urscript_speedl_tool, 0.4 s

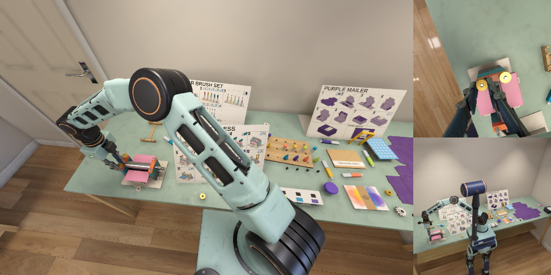R -394 619 317, 0 100 0, 15 0 99, 23. Base. Head 6 53. Camera 757, 0 80 60, 100 0 0

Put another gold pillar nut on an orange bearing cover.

speedl(in_tool([0.000, -0.002, -0.002, -0.01, 0.01, 2.17]), a=5)
rq_move(229)
set_base([0.000, 0.000, 0.000])
set_head([0.00, 0.00])
